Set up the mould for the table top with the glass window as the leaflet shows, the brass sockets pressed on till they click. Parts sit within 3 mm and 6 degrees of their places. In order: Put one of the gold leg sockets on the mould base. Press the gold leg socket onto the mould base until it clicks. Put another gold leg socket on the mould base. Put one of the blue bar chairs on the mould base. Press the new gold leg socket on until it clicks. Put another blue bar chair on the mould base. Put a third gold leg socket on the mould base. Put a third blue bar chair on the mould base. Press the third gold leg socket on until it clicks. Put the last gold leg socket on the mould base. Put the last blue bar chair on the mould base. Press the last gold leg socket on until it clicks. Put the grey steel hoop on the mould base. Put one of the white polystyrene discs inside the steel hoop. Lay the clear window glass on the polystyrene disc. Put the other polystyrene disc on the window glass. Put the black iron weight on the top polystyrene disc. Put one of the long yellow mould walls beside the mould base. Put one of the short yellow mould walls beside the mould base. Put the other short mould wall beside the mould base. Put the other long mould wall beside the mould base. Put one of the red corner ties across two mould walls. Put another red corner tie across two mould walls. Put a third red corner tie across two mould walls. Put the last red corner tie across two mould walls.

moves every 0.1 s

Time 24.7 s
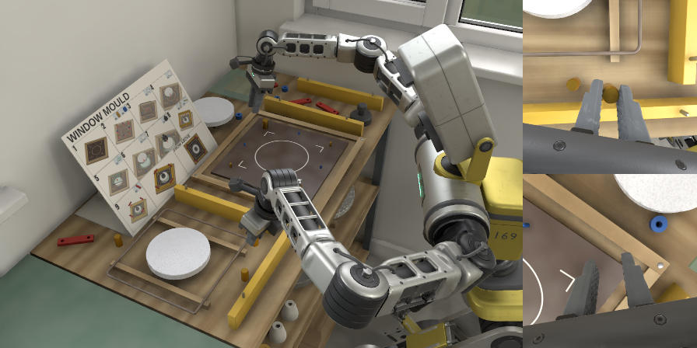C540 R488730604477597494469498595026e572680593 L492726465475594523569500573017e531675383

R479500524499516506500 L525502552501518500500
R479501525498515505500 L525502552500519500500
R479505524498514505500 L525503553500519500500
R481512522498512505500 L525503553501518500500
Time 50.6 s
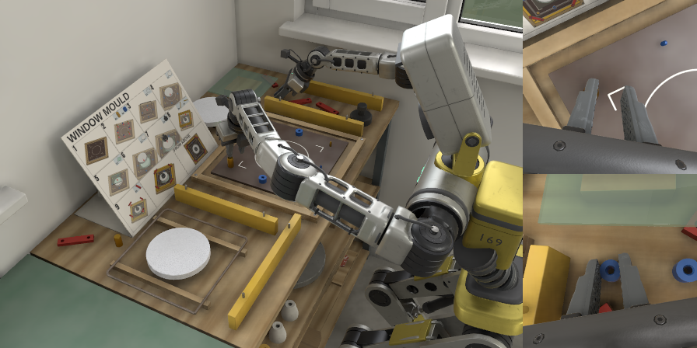C540 R508746642437577514522500597020e605698599 L477733552485594531591501542026e512686469

L501516500500500498500
L502520499499500497500
L502525498498500496500
R499501501 L502523499
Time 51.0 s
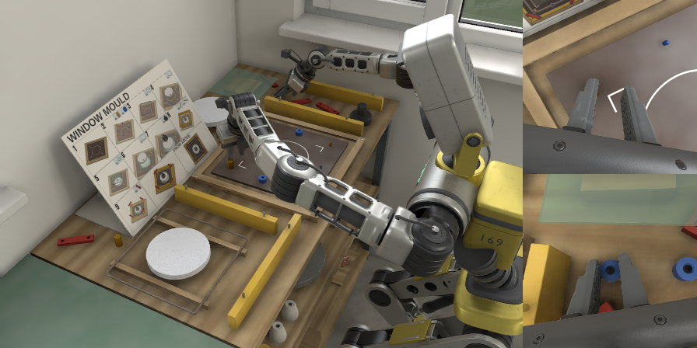C540 R508746642437576514522500597020e605698599 L477735552486594531591500542026e512687469

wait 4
R498502501
hold
R498502501
hold
L503521499498501496500
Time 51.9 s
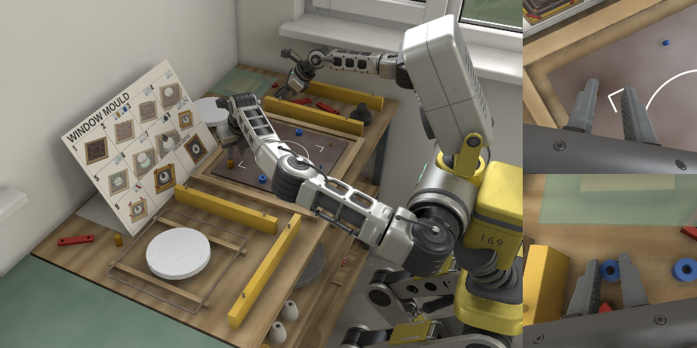C540 R508746642437576514522500597020e605698599 L477735552485594531591500542026e512687469

R498499500 L503519499
R498486499500499500500 L501506500499500498500
R497471496500498500500 L498491498500500499500
R495460487499497500500 L487479488501498501500
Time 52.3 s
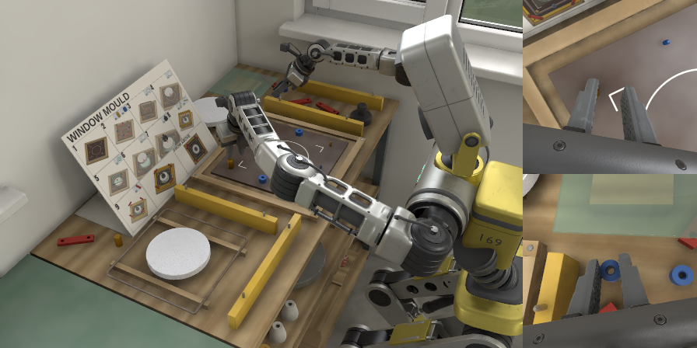C540 R507738641437576513521500598020e605696599 L476732551485594530591501542026e512686469

R492457475500496500500 L475473475502495502500
R486467462500495500500e500479497 L466482465502492502500
R483482454500495500500 L462491461502491503500
R481495449500494500500 L460496460503490504500
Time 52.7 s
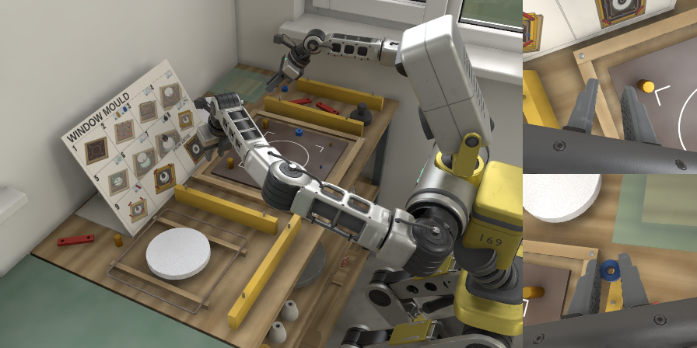C540 R500726624436576509514500599020e605688598 L461726537478592531585503552026e507682458

R481503447500494500500 L461498460503489504500e490497469
R481507447499494500500 L460499460503488505500e492498471
R481507447499494500500 L460499460504487505500e494499471
R481507447500494500500 L460499460505487505500
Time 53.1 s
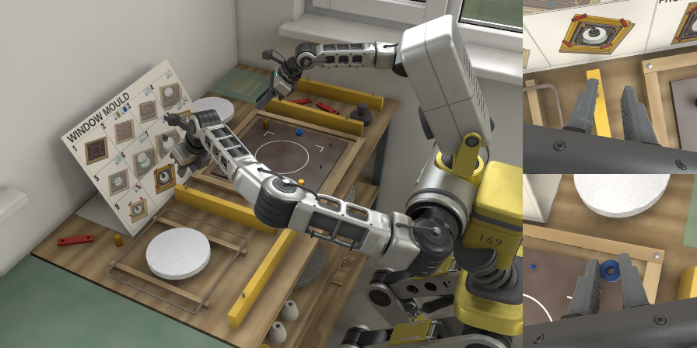C540 R492729602436576503505501600020e600686596 L444725520466589531574505567026e504682445

R481507447500495500500 L460499460505488505500
R481509448500495500500 L460499460505488505500
R482512450500495500500 L460499459505488505500
R484517456500496500500 L461498460506489505500
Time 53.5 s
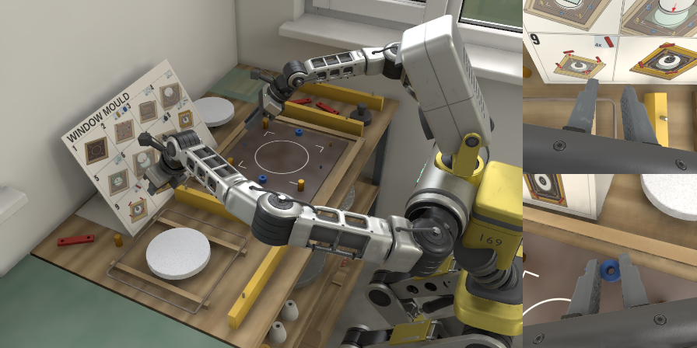C540 R484733580436576498498500600020e592685592 L427724503454583531561504579026e502683435

R488519466 L461498460506489505500
R494514481500499500500 L461501460505490504500
R498505494500499500500 L462503461504492504500
L467509466504494504500
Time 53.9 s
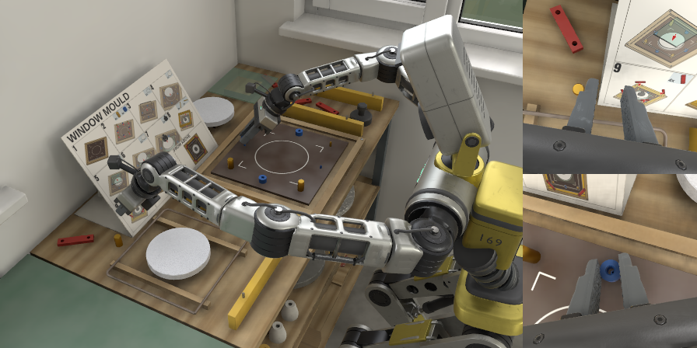C540 R481737573436577497496500600020e587687589 L412724489447579531551501586026e501687431

L474514473503495503500
L485511485
hold
hold
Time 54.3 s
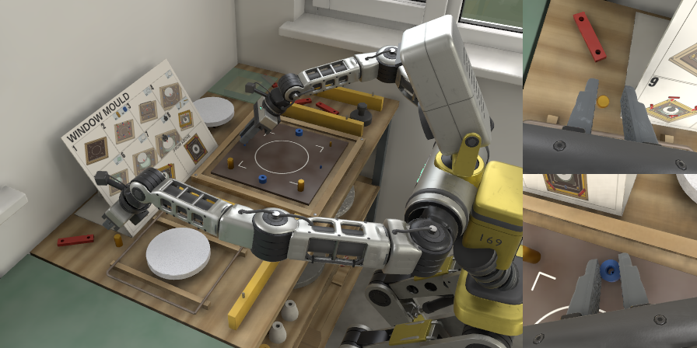C540 R481737574436577497496500600020e587687590 L405728482443577530547500588026e500691432

L500500500
hold
hold
R501499500
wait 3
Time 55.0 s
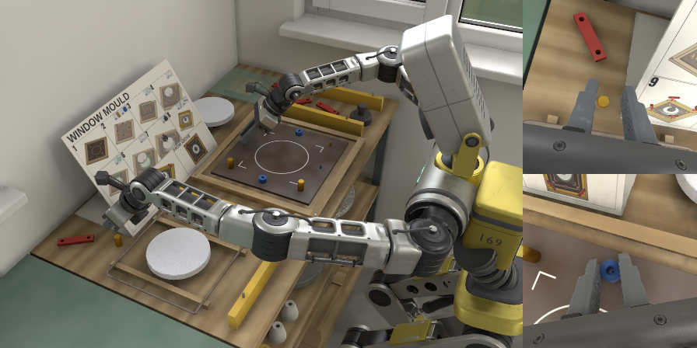C540 R481737574436577497496500600020e587687590 L405728482443577530547500588026e500691432

R500506499e499498499 L500519500500499500507
R499511499500500501500 L500535500
R499512499 L500535499
R500509500 L501520500
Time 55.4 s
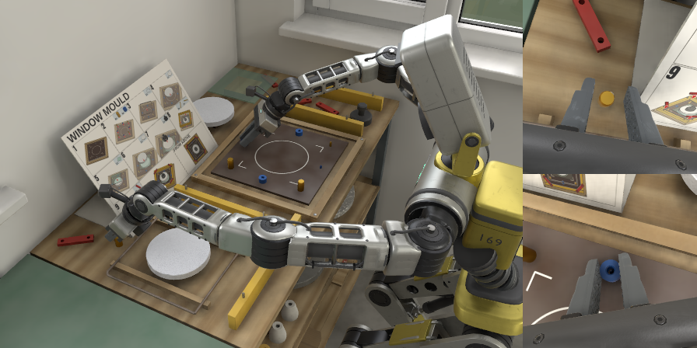C540 R481740573435576497496500600020e587687590 L405739481443577530546500589033e500696431

L501513500
R500502500 L500513500
L500509500
hold
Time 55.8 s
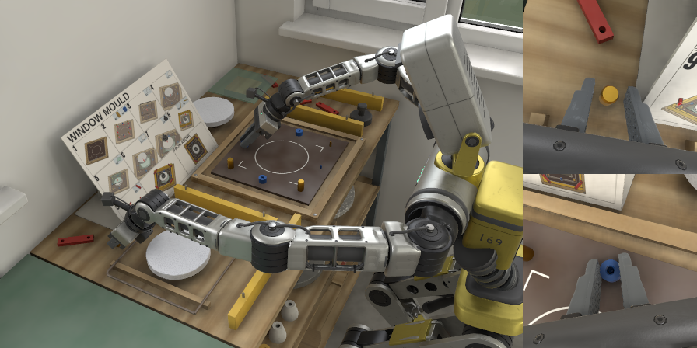C540 R481741573435576497496500600020e587687590 L405744481443577530546500589033e500698431

hold
hold
R500501500500500500510 L499500500500500500467
R500501500500500500509
hold
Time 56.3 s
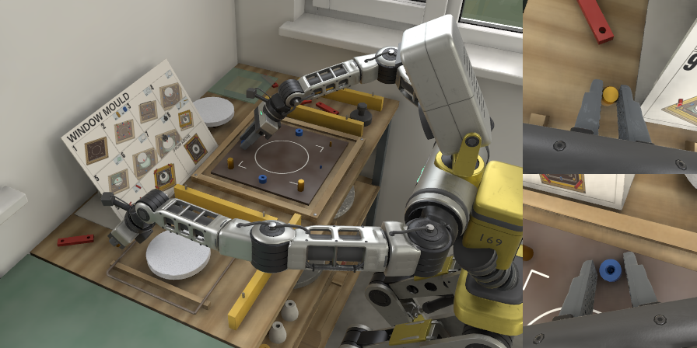C540 R481741573435576497496500600030e587687590 L405744481443577530546500589017e500698431

R500500500
R501493502500501500500 L501491501500501500500
R502480506500502499500 L502476501500503500500
R506474517499506498500 L504459503501506500500
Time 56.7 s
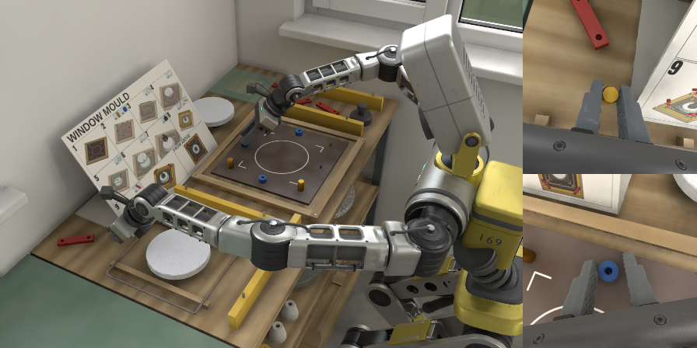C540 R482736575436576499498500600029e587686590 L405737482444577531549500587017e500696430

R512478534499511497500 L508450506501508500500
R517487547499516496500 L515449511500510500500
R520492553498520495500 L524453517499511500500
R520496553498523495500 L533465524500512500500
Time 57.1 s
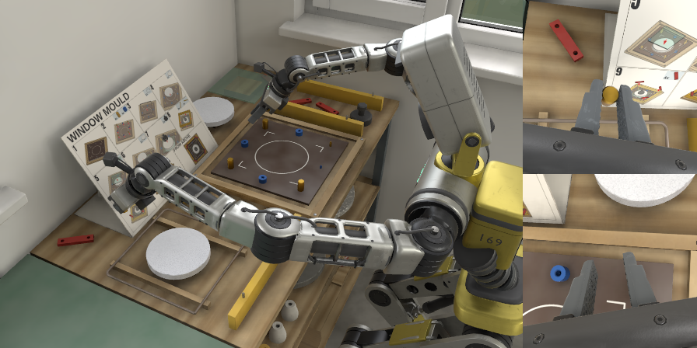C540 R490731595442581512523502597029e593683592 L413717487449576539561500579017e501687428

R520497554499525496500e507492501 L541479529500513500500e504484481
R520498554500526496500 L546493532500514500500
R520496554501527497500 L548501533500515499500
R520497554502528498500 L549506534500515499500
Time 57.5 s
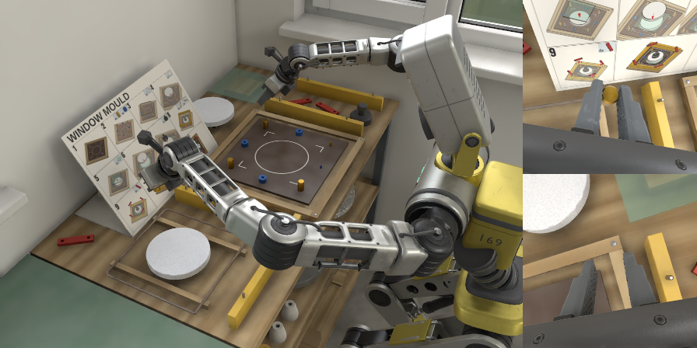C540 R499730617455583532558501581029e595680593 L433714500458577549576500565017e503683420

R521496553502528500500 L549506534501516499500
R521497553503527501500 L549506533501516500500
R521497553504525502500 L549507533500517500500
R520498553504523502500 L549506534500517500500
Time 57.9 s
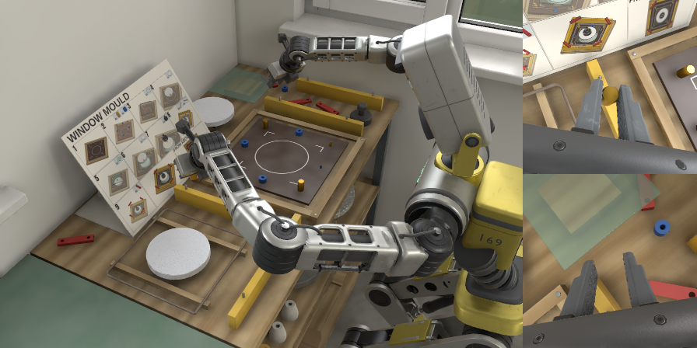C540 R508729640469581550585499553029e594681592 L454717514471576558589500545017e503683418

R520498553504521503500 L549506534500517499500
R519504547504518502500 L549507533500517499500e498499513
R516511539503514502500 L549507533500518500500
R510511527503509501500 L549506532500518500500
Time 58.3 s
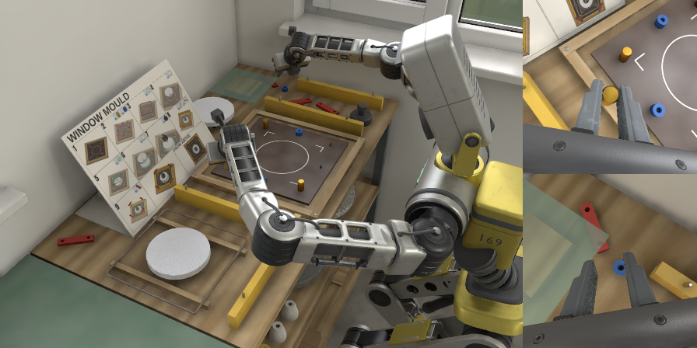C540 R516731659480577560595500531029e590685591 L475720528487577563598500520017e502683423

R504506513 L550506532500517500500
L550505532500516500500
L550506532500516500500
L549506532500516500500
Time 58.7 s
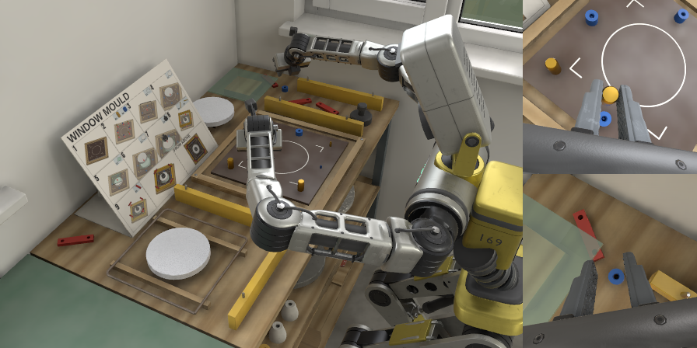C540 R516732660481577562596500529029e589687591 L497722541502577564600500497017e501685433

L549506531501516500500e502500529
L549506531501515500500e503502531
L548506531500514500500e505503534
L548506531500514499500e507504536
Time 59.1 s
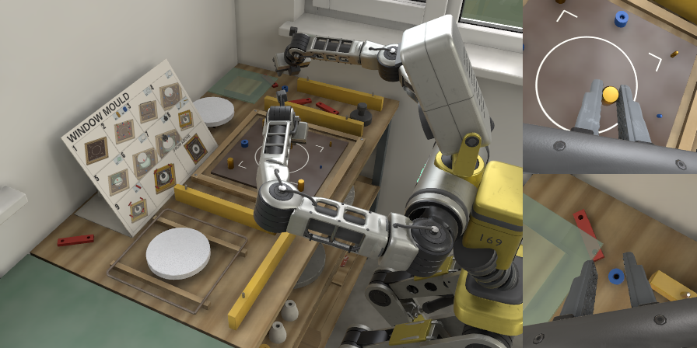C540 R516732660481577562596499529029e589686591 L518725554516577562597500475017e503686446

L549505531500513500500
L548507531500512500500
L548509531500510500500
L543513528500509500500
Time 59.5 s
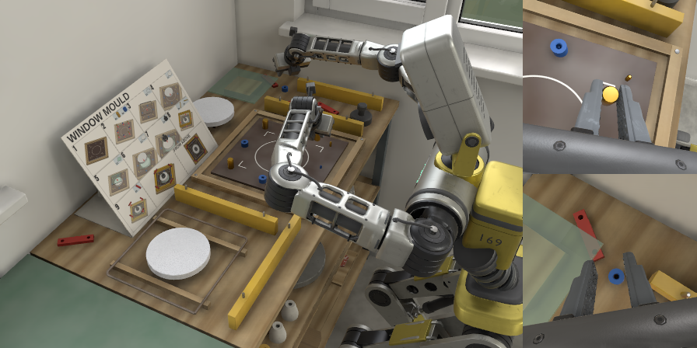C540 R516732660481577562596500529029e589687591 L539728567526577558591500459017e508687463

L536517523501507500500
L524516515501505500500
L511509507
hold
